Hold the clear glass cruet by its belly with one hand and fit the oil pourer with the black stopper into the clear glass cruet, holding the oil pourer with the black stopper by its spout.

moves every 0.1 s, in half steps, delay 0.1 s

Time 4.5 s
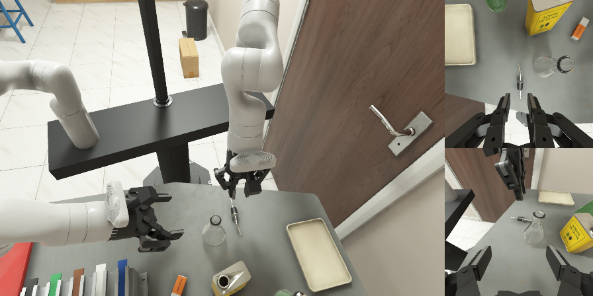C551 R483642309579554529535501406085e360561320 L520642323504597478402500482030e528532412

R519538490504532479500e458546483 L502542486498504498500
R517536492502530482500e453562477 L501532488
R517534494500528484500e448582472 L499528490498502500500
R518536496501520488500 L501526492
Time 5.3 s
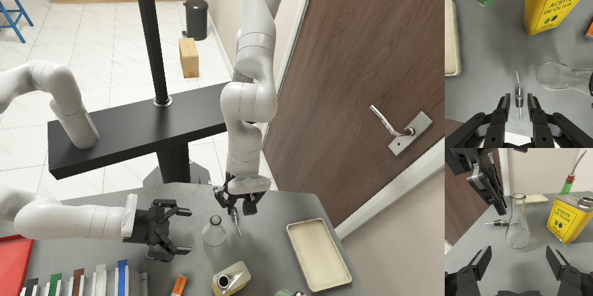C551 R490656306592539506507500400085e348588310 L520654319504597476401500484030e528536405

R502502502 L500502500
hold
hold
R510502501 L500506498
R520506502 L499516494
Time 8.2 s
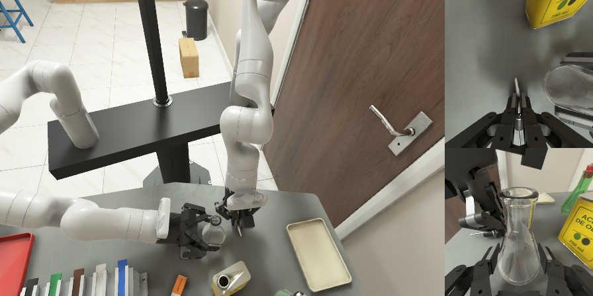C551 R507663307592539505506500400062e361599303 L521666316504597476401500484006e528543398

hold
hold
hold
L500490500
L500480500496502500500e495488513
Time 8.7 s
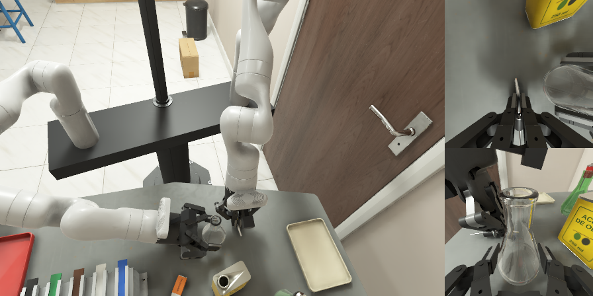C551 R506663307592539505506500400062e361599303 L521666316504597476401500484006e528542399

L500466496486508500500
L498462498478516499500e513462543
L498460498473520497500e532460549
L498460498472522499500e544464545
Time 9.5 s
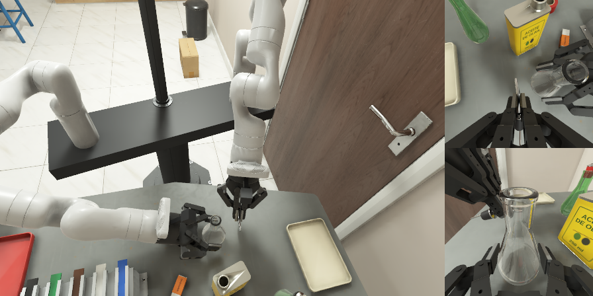C551 R506663307592539505506500400062e361599303 L520650315495583445401501511006e541530416

L496462496471524508500
L496462496471524508500
L496464496473526509500e552500516
L495462495473526511500e556506512
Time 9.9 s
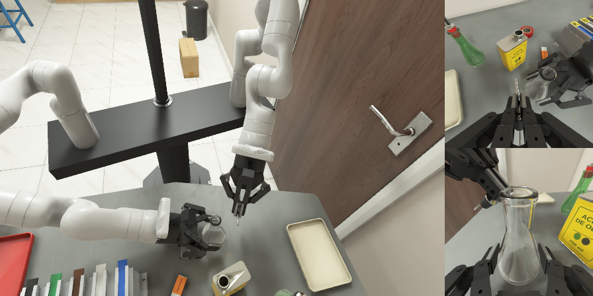C551 R506663307592539505506500400062e361599303 L519642314480570431404501528006e549528421

L492462497471528513500e565512504
L494462497473526513500e567516502
L491464495476526515500
L493464495476526517500
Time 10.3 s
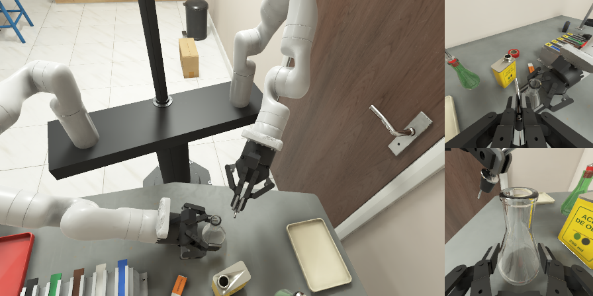C551 R506663307592539505506500400062e361599303 L517633313461553424411500546006e563530422

L495462495474524517500
L493462493476524517500
L493464491476524519500
L491464491476526521500
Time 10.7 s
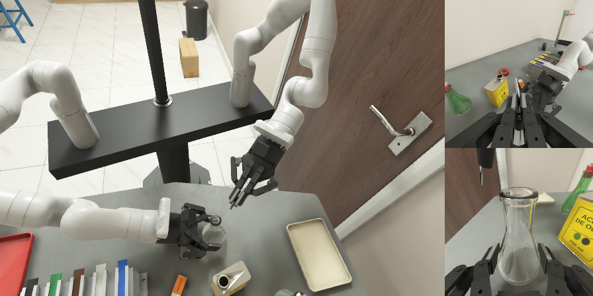C551 R506663307592539505506500400062e361599303 L515624313442533425421500561006e576538420

L491466493479526523500
L491466491481524522500
L489466489481524522500
L486468488481524522500
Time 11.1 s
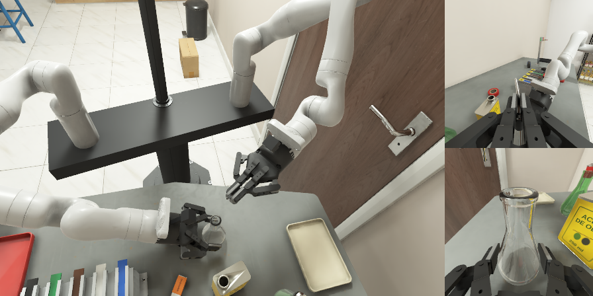C551 R506663307592539505506500400062e361599303 L513617312427514433432500574006e585547415

L480478486483524524500
L476490483485524524500
L474512485488520518500
L478528486493512511500
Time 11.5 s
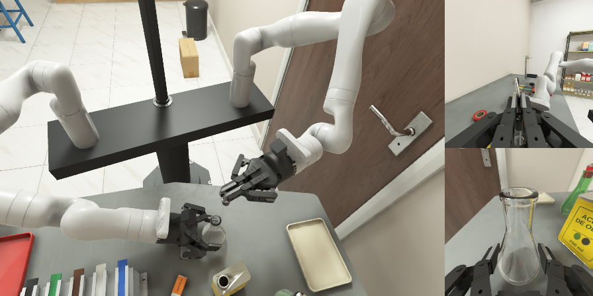C551 R506663307592539505506500400062e361599303 L509612309415493447447500585006e592562405

L485526492499506506500
L491514495
hold
hold
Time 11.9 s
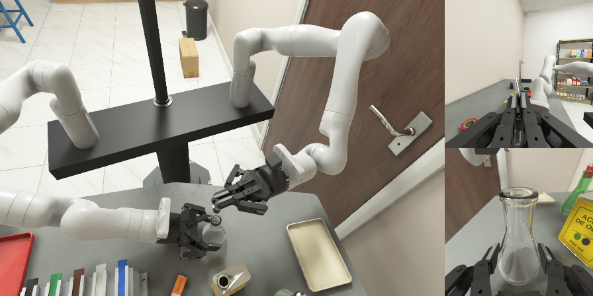C551 R507663307592539505506500400062e361599303 L505616307413487453452500588006e593572398

hold
hold
L500506500
L502514498
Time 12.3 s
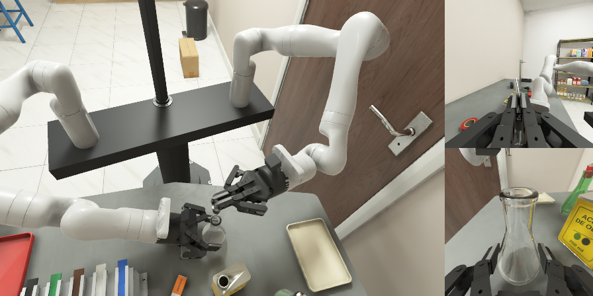C551 R507663307592539505506500400062e361599303 L505617307413487453452500588006e593572398

L502524498498500502500
L502528498
L500532500
L500532500
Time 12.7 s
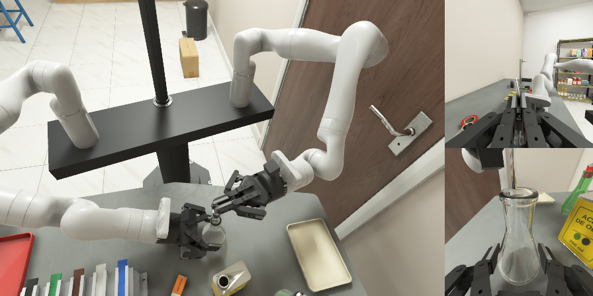C551 R507663307592539505506500400062e361599303 L506623307413486453452500588006e594578396

L500528500
L500524500
L500520500
L500520500
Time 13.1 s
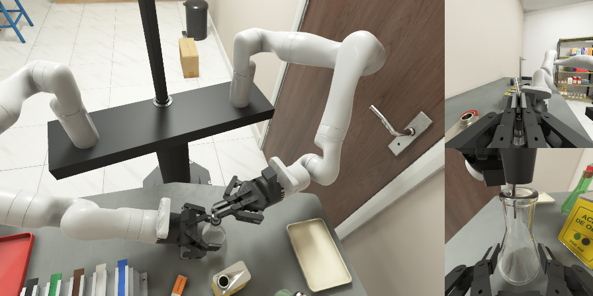C551 R507663307592539505506500400062e361599303 L506628307413486453452500588006e594582394

L500520500
L500518500
L500518500502500500500
L502520500
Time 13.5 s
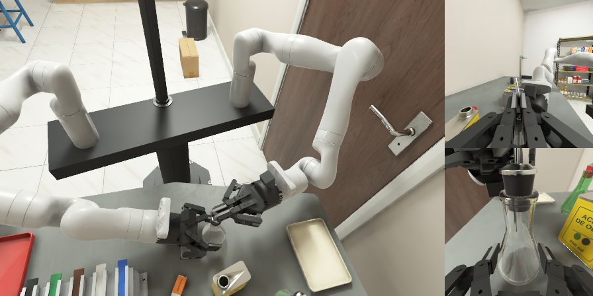C551 R507663307592539505506500400062e361599303 L505632307413485453452500588006e595585393

L502526502504500498500
L504534502505498495500
L504538502
L504540502
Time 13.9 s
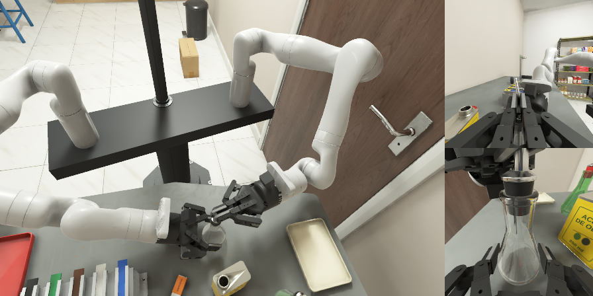C551 R507663307592539505506500400062e361599303 L505633307413485453452500588006e595585393

L504540502507500495500
hold
L504540504
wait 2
L504536502
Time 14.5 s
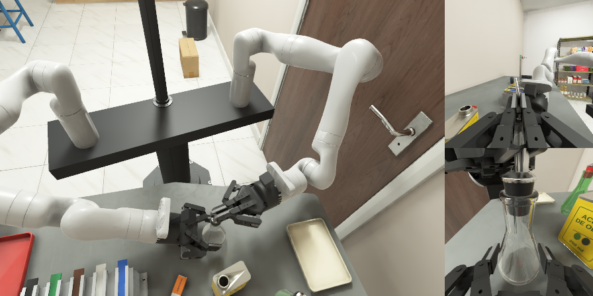C551 R507663307592539505506500400062e361599303 L505633307413486453452499588006e595585393

L504530502505500495500
L504520502504500498500
L504512502502500498500
L502504502500500498500
L502498500500500500500
L502496500
L502494500
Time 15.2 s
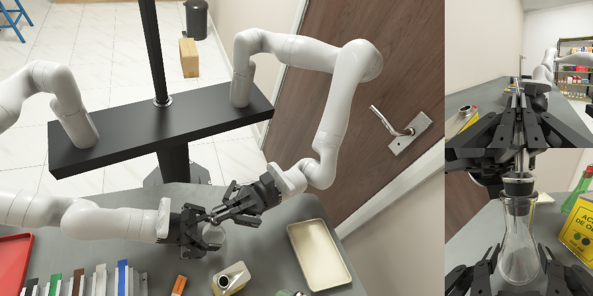C551 R507663307592539505506500400062e361599303 L505633307413486453452499588006e595585393

hold
R498502500
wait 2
L502500500
R498504500500500500523 L502502500500500500530
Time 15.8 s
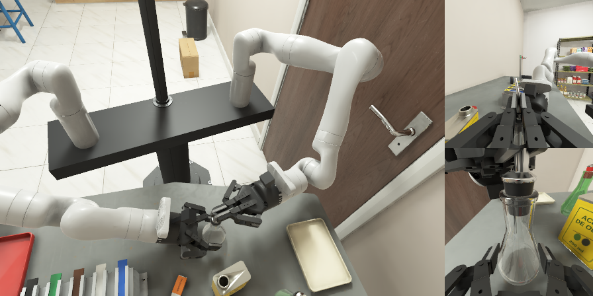C551 R507662307592539505506500400062e361599303 L505632307413486453452499588006e595585393

hold
hold
hold
hold
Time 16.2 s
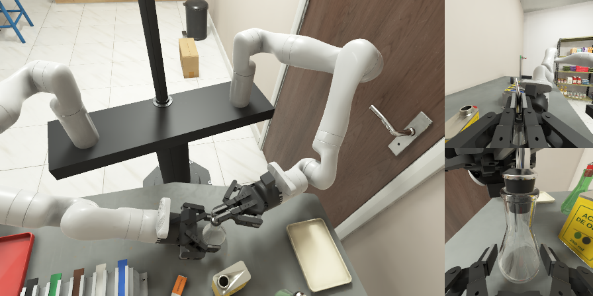C551 R506663307592539505506500400076e361599303 L506632307413485453452499588013e595585393

hold
hold
L498502500
hold
R494496499 L504502504
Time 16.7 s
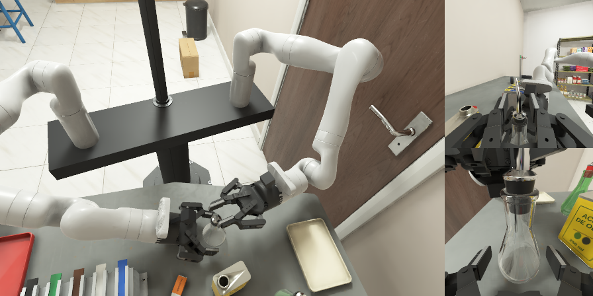C551 R506663307592539505506500400085e361599303 L506632307413486453452499588036e595585393

R486492500 L511502507
R470484498 L526502513
R455476497 L536500518
R445466494 L547496523
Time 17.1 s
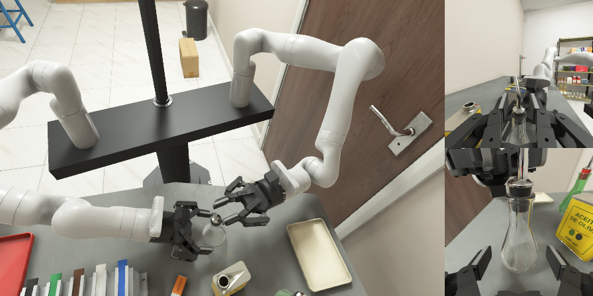C551 R500659307592539505506500400085e355595306 L511633310413486453452499588036e597584395

R441460499 L551490526
R443452499e460430537 L552480528
R447448498e467426540 L547470527
R455444497e473428542 L541462521
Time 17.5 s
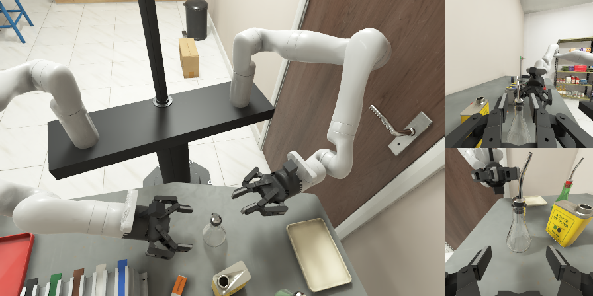C551 R487649306592539505505500400085e346581313 L522629316413486452452499588036e602580403

R462446499e481432541 L532460518
R474458499e490448531 L523466511
R486474498e496470519 L513478507
R496488498e499488508 L504490504
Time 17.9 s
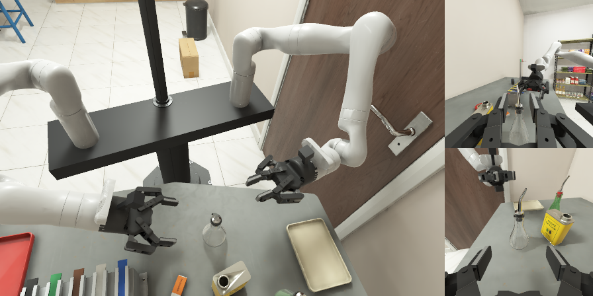C551 R482641306592539505506500400085e343570320 L527622318413486453452499588036e604574407

R498496498e500498502
Re500502498 L500500500
hold
hold
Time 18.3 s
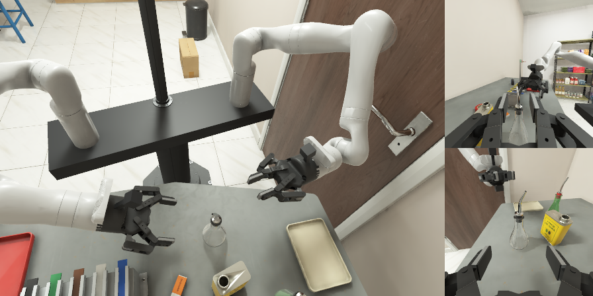C551 R481640306592539505506500400085e342569321 L527621319413486453452499588036e604573408

hold
hold
hold
hold
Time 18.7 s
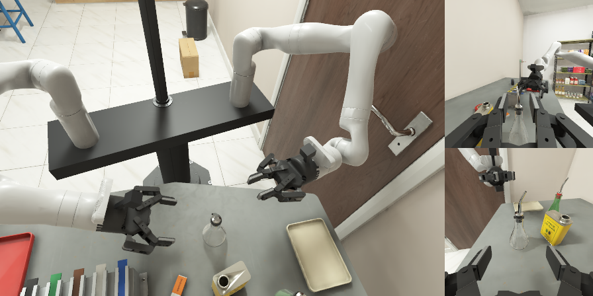C551 R481640306592539505506500400085e342569321 L527621319413486453452499588036e604574408

hold
hold
hold
hold
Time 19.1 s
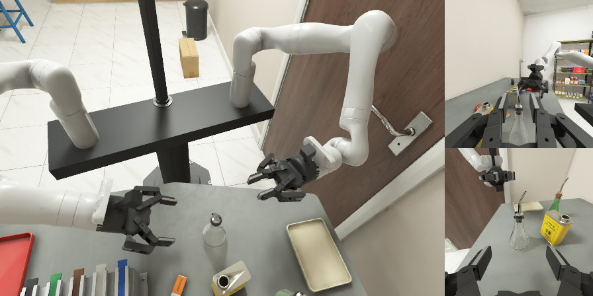C551 R481640306592539505506500400085e342569321 L527621319413486453452499588036e604574408

done
